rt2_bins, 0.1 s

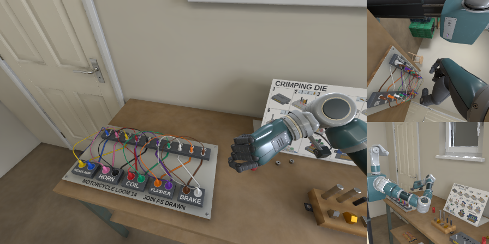R 414 -49 1077, 27 74 -62, -94 34 0, 30, tips 16 16 107, 16 78 108, 6 44 74, -10 40 66, -21 39 59. Base. Camera 133 16 1431, 70 18 -69, 24 -97 0

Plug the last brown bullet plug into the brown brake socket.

0 129 127 129 128 128 128 176 128 128 128 128 128 128 128 128 128 128 128 128 128 128 128 128 128 128
